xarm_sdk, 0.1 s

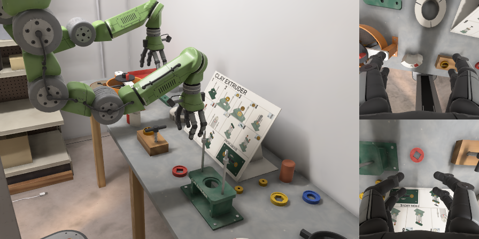R 522 -294 168, 0 0 -100, 8 100 0, 58, tips 18 -37 147, 18 37 146, -18 37 146, -18 -37 146. L 626 112 258, 0 0 -100, 0 -100 0, 126, tips 18 74 147, 18 -74 147, -18 -74 147, -18 74 147. Base. Camera -133 -1123 756, 53 72 -46, 81 -58 2
right.set_servo_cartesian([521.9, -294.2, 167.7, 179.7, 0.0, 175.2])
right.set_gripper_position(389)
right.move_thumb(18.4, -36.9, 146.7)
right.move_index(18.4, 36.8, 146.4)
right.move_middle(-18.4, 36.8, 146.4)
right.move_ring(-18.4, -36.8, 146.4)
left.set_servo_cartesian([625.8, 111.8, 258.2, -179.7, 0.1, 0.0])
left.set_gripper_position(850)
left.move_thumb(18.4, 74.0, 146.6)
left.move_index(18.4, -74.1, 146.5)
left.move_middle(-18.4, -74.1, 146.5)
left.move_ring(-18.4, 74.1, 146.5)
base.move(0.0, 0.0, 0.0)

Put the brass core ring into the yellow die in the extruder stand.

right.set_servo_cartesian([520.6, -289.1, 170.2, 180.1, 0.1, 175.2])
right.set_gripper_position(392)
right.move_thumb(18.4, -37.1, 146.8)
right.move_index(18.4, 37.3, 146.7)
right.move_middle(-18.4, 37.3, 146.7)
right.move_ring(-18.4, -37.3, 146.7)
left.set_servo_cartesian([624.3, 117.5, 258.3, -180.1, 0.1, 0.0])
base.move(1.8, -7.3, 0.2)
